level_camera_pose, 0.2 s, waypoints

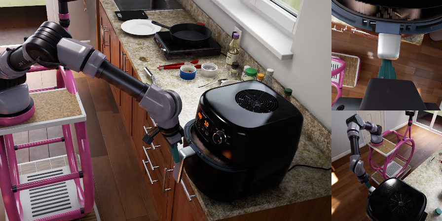R 88 880 990, 22 97 12, 45 1 -89, 0. Camera 1041, 3 57 82, 100 -6 0
R522720497522597512545501411000

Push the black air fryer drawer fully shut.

R531720502523597512545500411000
